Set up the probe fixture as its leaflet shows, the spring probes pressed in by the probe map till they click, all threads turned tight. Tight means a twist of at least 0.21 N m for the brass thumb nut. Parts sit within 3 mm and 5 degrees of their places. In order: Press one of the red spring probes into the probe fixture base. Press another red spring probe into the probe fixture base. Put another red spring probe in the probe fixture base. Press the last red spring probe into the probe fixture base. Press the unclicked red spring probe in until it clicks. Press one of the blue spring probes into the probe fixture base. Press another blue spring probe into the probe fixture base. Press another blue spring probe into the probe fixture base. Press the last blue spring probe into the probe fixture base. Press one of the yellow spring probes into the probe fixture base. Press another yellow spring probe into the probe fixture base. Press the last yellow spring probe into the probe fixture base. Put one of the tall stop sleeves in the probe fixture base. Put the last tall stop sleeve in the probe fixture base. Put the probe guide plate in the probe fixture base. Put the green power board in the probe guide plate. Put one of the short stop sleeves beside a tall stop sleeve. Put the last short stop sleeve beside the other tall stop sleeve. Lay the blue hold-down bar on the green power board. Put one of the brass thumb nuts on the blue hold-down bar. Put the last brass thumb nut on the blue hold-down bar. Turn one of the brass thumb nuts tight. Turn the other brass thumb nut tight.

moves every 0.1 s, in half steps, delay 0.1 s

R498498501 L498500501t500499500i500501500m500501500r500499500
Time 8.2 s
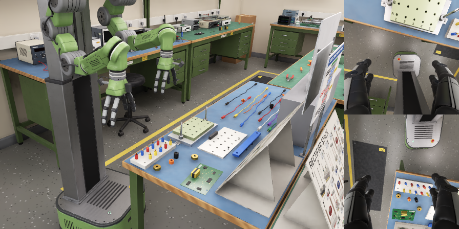C525 R452621502500600500540500592126t518426647i518574647m482574647r482426647e398584550 L495620587500600500460500408126t518574647i518426647m482426647r482574647e440575638

R514500503500496500500t500506500i500494500m500494500r500506500 L514500508500492500500t500494500i500506500m500506500r500494500
R538504504500488500500t500512500i500489500m500489500r500511500e521494484 L538500519500480500500t500488500i500512500m500512500r500488500
R568508506500480500500t500511500i500489500m500489500r500511500 L566500529500464500500t500489500i500512500m500512500r500488500
R591512509499474498500t500509499i500490499m500490499r500511499 L587500537500452500500t500491500i500511500m500511500r500489500
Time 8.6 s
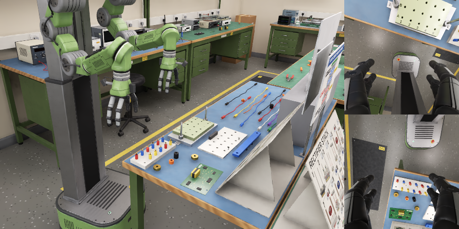C525 R457621503499600500535500594115t518435647i518565647m482565647r482435647e400583549 L500620589500600500469500405114t518565647i518435647m482435647r482565647e442575637

R604514510499472498500t500506500i500489500m500489500r500511500 L601502543500448500500t500494500i500511500m500511500r500489500
R606512511499470498500t500505500i500489500m500489500r500511500 L603502543501446497500t500495500i500511500m500511500r500489500
R605512512501470497500t500506500i500488500m500488500r500512500 L598502549501444497500t500495500i500511500m500511500r500489500
R602512511501470497500t500507500i500489500m500489500r500511500 L589500562501442497500t500493500i500511500m500511500r500489500
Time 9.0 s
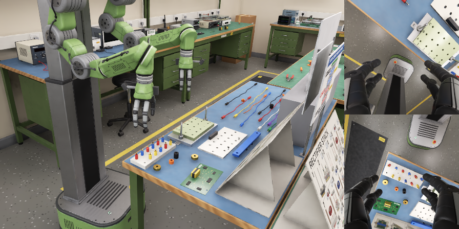C525 R479624504499600500515500599094t518443647i518553647m482553647r482448647e413584542 L521621597499600500507500400092t518557647i518448647m482448647r482552647e453575633

R599510510501470497500t500508500i500489500m500489500r500511500 L571500578501442497500t500492500i500511500m500511500r500489500
R592508510501472497500t500508500i500488500m500488500r500512500 L550500594501444497500t500491500i500512500m500512500r500488500
R575506509501478497500t500508500i500488500m500488500r500512500 L533500604502444499500t500491500i500512500m500512500r500488500
R549504507498486497500t500509500i500488500m500488500r500512500 L522500609502446499500t500491500i500512500m500512500r500488500
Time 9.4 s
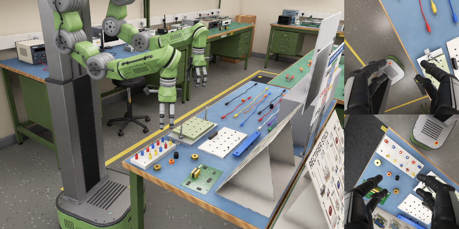C525 R499627506499600501495499600070t518453647i518539647m482539647r482461647e429582536 L535622614499600500546500411069t518547647i518461647m482461647r482539647e462576634

R527502504498492497500t500509500i500488500m500488500r500512500 L516500611502446499500t500492500i500512500m500512500r500488500
R508500502t500510500i500488500m500488500r500512500 L509502611502446499500t500490500i500511500m500511500r500489500
Rt500512500i500487500m500487500r500513500 L502500610502446499500t500488500i500506500m500506500r500494500
Rt500512500i500494500m500494500r500506500 L497500611502446499500t500488500i500504500m500504500r500496500
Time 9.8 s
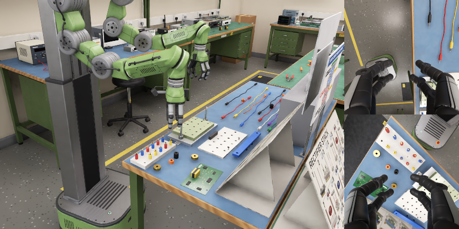C525 R505628507499600500490500599045t518464647i518525647m482525647r482475647e435581535 L539622638500600500577500436045t518536647i518475647m482475647r482525647e463577640

Rt500512500i500494500m500494500r500506500 L492502610502446499500t500498499i500504499m500504499r500496499
Rt500513500 L484502610502446499500t500493498i500514496m500514496r500486496
Rt500504499i500491498m500491498r500509498 L479502608501446502500t500496500i500500499m500500499r500500499
Rt500511495i500480492m500480492r500520492 L472500608501446502500t500494499i500505498m500505498r500495498
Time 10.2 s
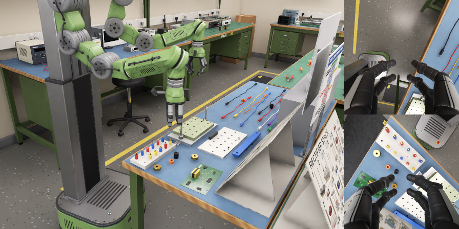C525 R505628507500600500490500599022t518480647i518518647m482518647r482482647e435581535 L537623661500600499596500471027t518526646i518483645m482483645r482517645e463578646

Rt500501500i500499500m500499500r500501500 L468500606503446501500t500488497i500511496m500511496r500488496
Rt500508498i500493497m500493497r500507497 L461500603502444499500t500499501i500495502m500495502r500505502
Rt500498503i500511504m500510504r500490504 L458502602502444499500
Rm500507502 L454502603503446501500
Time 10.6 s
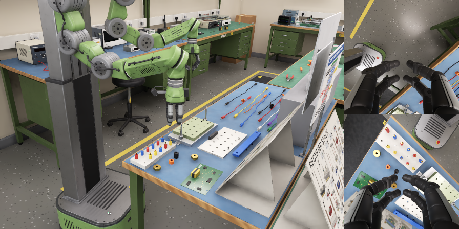C525 R505628507500600500490500599007t518486645i518509644m482509644r482491644e435581535 L530623683500600499599500511018t518519646i518485645m482485645r482515645e462579652

Rt500497502 L452500599503446501500t500502500i500495501m500495501r500505501
Rr500496501 L448500597501446502500
L442500587501448502500
L434500575503450501500
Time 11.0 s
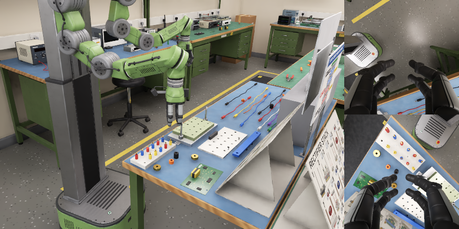C525 R505628507500600500490500599018t518483647i518517647m482516646r482483647e435581535 L520624704500600499587500549029t518523646i518477647m482477647r482523647e461580658

L439500553503458501500
L451500531500472500500
L470500512500484500500
hold
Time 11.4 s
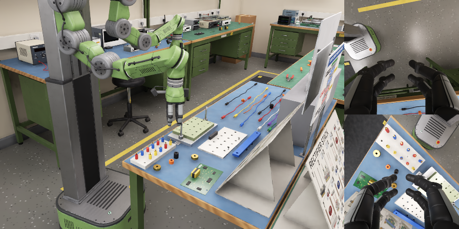C525 R505628507500600500490500599018t518483647i518517647m482517646r482483647e435581535 L510624714500600499572500569029t518523646i518477647m482477647r482523647e457581661

L497498499
hold
hold
hold
hold
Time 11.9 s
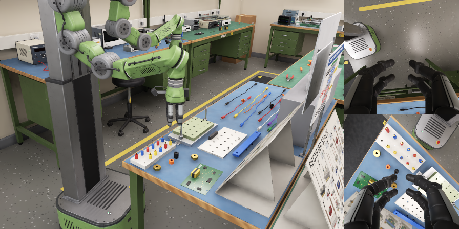C525 R505628507500600500490500599018t518483647i518517647m482517646r482483647e435581535 L508624714500600500570500571029t518523646i518477647m482477647r482523647e456581661

R494498499 L494496499
R494498499
hold
hold
B500501499
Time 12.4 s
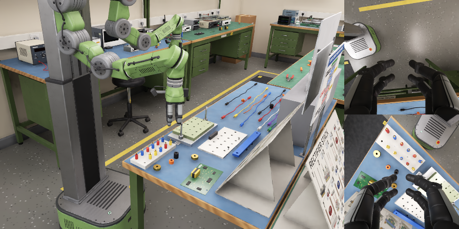C525 R504627507500600500490500599018t518483647i518517647m482517646r482483647e434581536 L508624714500600500570500571029t518523646i518477647m482477647r482523647e456581661

B501509491
B503522479
B505535466
B507544457
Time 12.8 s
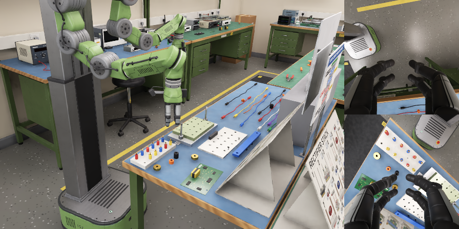C525 R502628506500600500494500600018t518483647i518517647m482517646r482483647e435581538 L514623714501600500573499568029t518523646i518477647m482477647r482523647e460581663

B507548453
L502504506 B507547454
B506540461
B504528472
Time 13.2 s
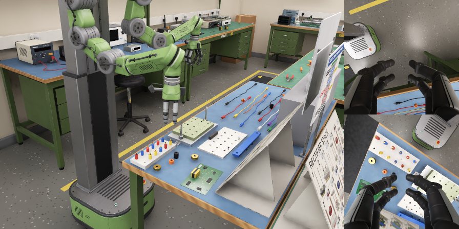C525 R501627512500600499507501600018t518483647i518517647m482517646r482483647e437581550 L540625716500600499581501558029t518523646i518477647m482477647r482523647e477581670

B502513486
hold
hold
hold
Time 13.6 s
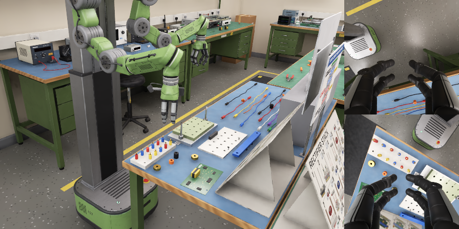C525 R500628512500600500510500599018t518483647i518517647m482517646r482483647e437581554 L547624714500600500584500555029t518523646i518477647m482477647r482523647e484581672

hold
hold
hold
hold
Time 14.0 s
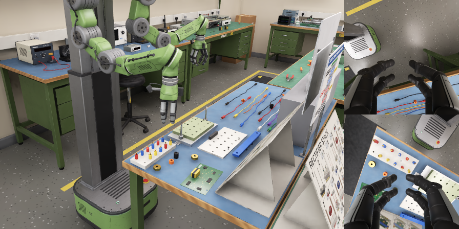C525 R500627512500600500511500599018t518483647i518517647m482517646r482483647e438581554 L546624714500600500584500555029t518523646i518477647m482477647r482523647e485581672

hold
hold
R496502499 L496500499
R499514501e501514499 L497514500e501514501
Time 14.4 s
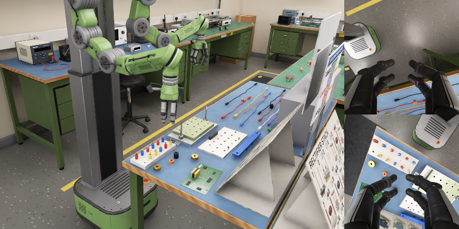C525 R500628512500600500510500599018t518483647i518517647m482517646r482483647e438581554 L546624714500600500584500555029t518523646i518477647m482477647r482523647e485581672

R499530501e501530499 L499532501e501530501
R499544501e500542500 L499544501e500544500
R499548499e500546500 L500546500e500546500
R497544500e501546499 L499542499e500546500
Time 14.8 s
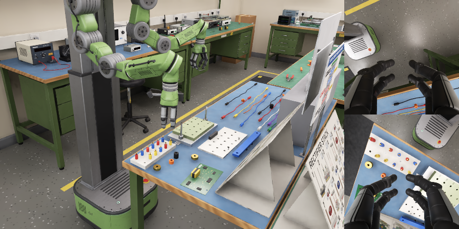C525 R500635512500600500510500599018t518483647i518517647m482517646r482483647e438586554 L546631714500600500584500555029t518523646i518477647m482477647r482523647e485586672

R496532499e501538499 L496532499e501538501
Re501522499
R497502500 L497502500
hold
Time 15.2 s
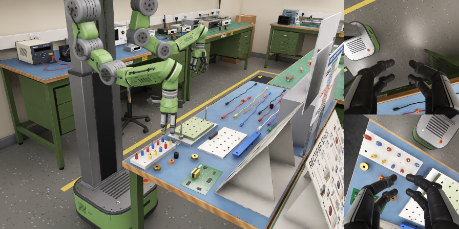C525 R500640512500600500510500599018t518483647i518517647m482517646r482483647e438594554 L546637714500600500584500555029t518523646i518477647m482477647r482523647e485594672

hold
hold
R501518501
R504536501
R503540503
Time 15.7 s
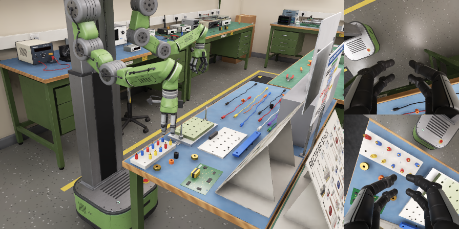C525 R500642512500600500510500599018t518483647i518517647m482517646r482483647e438595554 L547637714500600500584500555029t518523646i518477647m482477647r482523647e485594672

R501530501
R499516501
hold
R497500500
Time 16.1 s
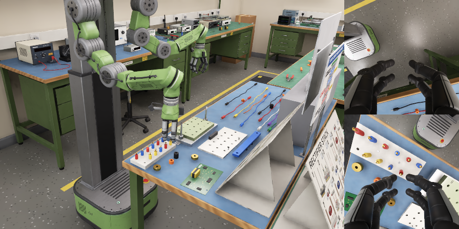C525 R501648512500600500510500599018t518483647i518517647m482517646r482483647e438597555 L547637714500600500584500555029t518523646i518477647m482477647r482523647e485594672

hold
R499502499
R500514497
R500528497
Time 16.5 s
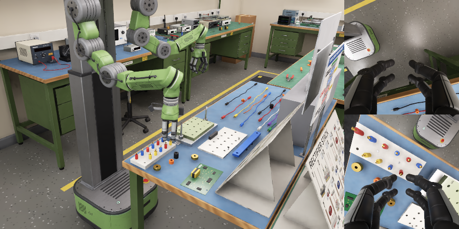C525 R501649512500600500510500599018t518483647i518517647m482517646r482483647e438597555 L546637714500600500584500555029t518523646i518477647m482477647r482523647e485594672

R501534499
R500534500
R497530500
R497522500
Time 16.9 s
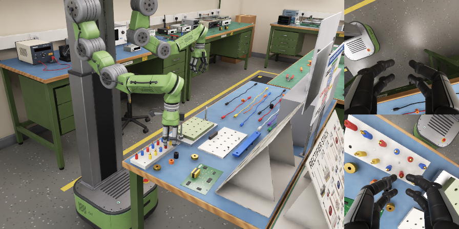C525 R502655512500600500510500599018t518483647i518517647m482517646r482483647e438599555 L547637714500600500584500555029t518523646i518477647m482477647r482523647e485594672

R497510500
hold
hold
hold
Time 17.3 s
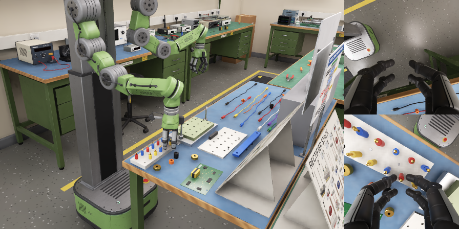C525 R502658512500600500510500599018t518483647i518517647m482517646r482483647e438599555 L546637714500600500584500555029t518523646i518477647m482477647r482523647e485594672

R499498499501498499500t500506500i500495500m500495500r500506500
hold
Ri500495500
R497498500500502500500t500504498i500494498m500495498r500506497
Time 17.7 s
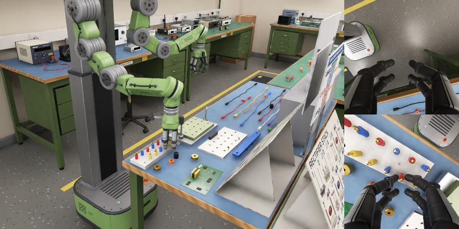C525 R502658512500600500510500600010t518488647i518514647m482513646r482487647e438599555 L547637714500600500584500555029t518523646i518477647m482477647r482523647e485594672

Rt500508496i500488495m500490496r500511495
Rm500490496
R499494501i500490496m500494498r500506498
R499488501i500489496m500495498r500505498
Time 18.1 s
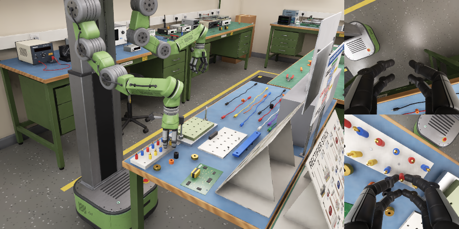C525 R502658512500600500511500599008t518489646i518513646m482507644r482494644e438599555 L547637714500600500584500555029t518523646i518477647m482477647r482523647e485594672

R497470500
R499452501500498500500m500496498r500504498
R510434510500490500500i500490496
R525426526500478500500t500506498
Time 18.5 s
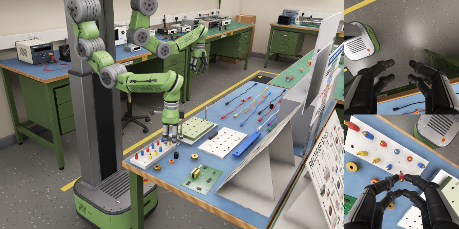C525 R502651512500600500509500600008t518489646i518513646m482507644r482494644e438598555 L547637714500600500584500555029t518523646i518477647m482477647r482523647e485594672

R549438547500462500500r500503499
R567458566500446500500
R577470576500438500500m500497499
R577472576500436500500i500491497
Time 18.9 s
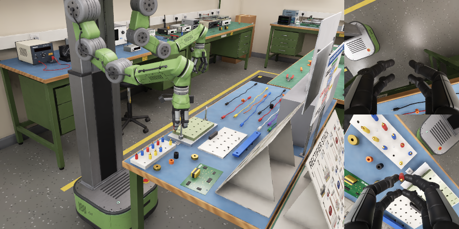C525 R513639523500600500478500598008t518489647i518512646m482507644r482494644e444592556 L546637714500600500584500555029t518523646i518477647m482477647r482523647e485594672

R571484570500436500500t500505498i500492497m500498499r500502499
R562500560501440499500
R542534543501462499500i500493497m500499499
R522562526m500499500r500501500
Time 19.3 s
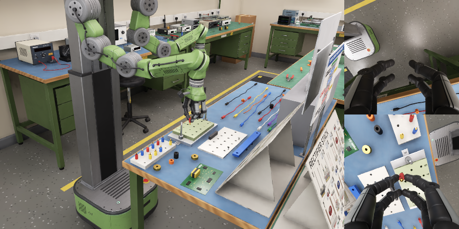C525 R528638537500600500439500579008t518489647i518513646m482507644r482494644e455586560 L547637714500600500584500555029t518523646i518477647m482477647r482523647e485594672

R507564510
R500546500500500497500i500492497m500498499r500502499
R496524499
Rm500498499r500502499
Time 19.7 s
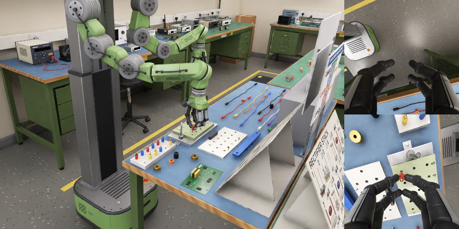C525 R531650539499600500437500577008t518489647i518513646m482508645r482494644e457589561 L547637714500600500584500555029t518523646i518477647m482477647r482523647e485594672

Ri500493497
hold
R497500497t500508497i500488496m500494498r500506498
R497506497t500516492i500477489m500483491r500516491
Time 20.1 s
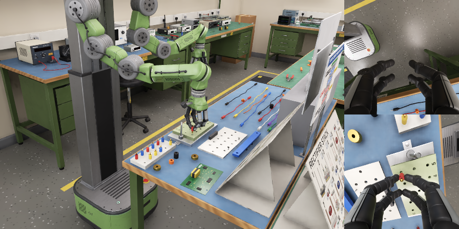C525 R530650540500600500437500577008t518489646i518513646m482508644r482494644e456589561 L546637714500600500584500555029t518523646i518477647m482477647r482523647e485594672

R497510497t500524487i500466480m500472483r500527483
R499512499t500526485i500464477m500471480r500529480 L497498500
R499510499m500471481
R497508500
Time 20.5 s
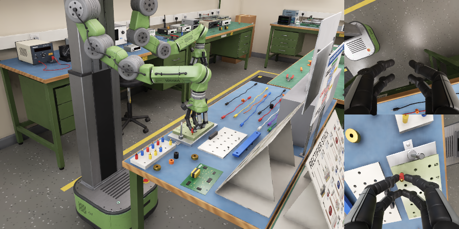C525 R531652539500600500437500577006t518490646i518512646m482505643r482496643e456590561 L547637714500600500584500555029t518523646i518477647m482477647r482523647e485594672

R497508500
R496510499
R496514499
R494518500
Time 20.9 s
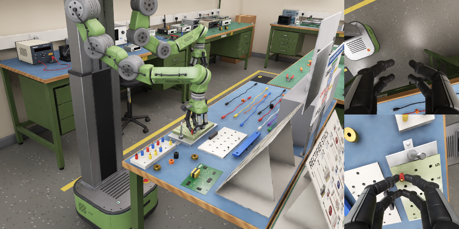C525 R530654539500600500437500577005t518490646i518512646m482505643r482496643e457590561 L546637714500600500584500555029t518523646i518477647m482477647r482523647e485594672

R494520500
R493518501
hold
R494510500
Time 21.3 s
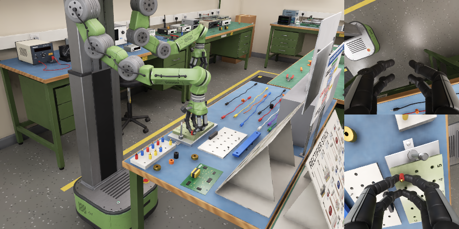C525 R531655539500600499437501577005t518490646i518511645m482505643r482496643e457591561 L546637714500600500584500555029t518523646i518477647m482477647r482523647e485594672

hold
Rt500519490i500472485m500478487r500522487
R494508500t500507497i500490496m500492496r500508496
R494504500t500499500i500500501m500501500r500499500
R494502500t500499500i500501500m500501500r500499500
R494498500t500499500i500501500m500501500r500499500
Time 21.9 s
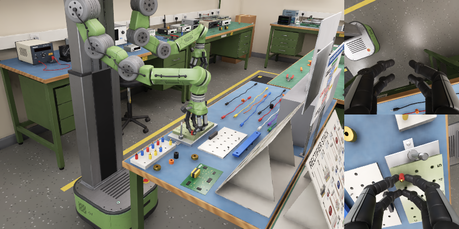C525 R530655539500600500437500577009t518488646i518513646m482507644r482494644e456591561 L547637714500600500584500555029t518523646i518477647m482477647r482523647e485594672

R494478500t500498500i500502500m500501500r500498500
R496452501t500497500i500503500m500502500r500498500
R497422500
R492408497i500501500m500504501r500495501
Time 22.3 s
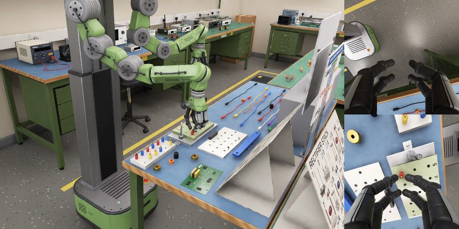C525 R530649539500600500437500577014t518486646i518515646m482509644r482492644e456590561 L547637714500600500584500555029t518523646i518477647m482477647r482523647e485594672

R476412484500490500500t500499500m500506502r500494502
R456434470501476501500t500499500i500501500m500506502r500493502
R433470454500462503500
R416502443500450503500t500499500m500503501r500497501
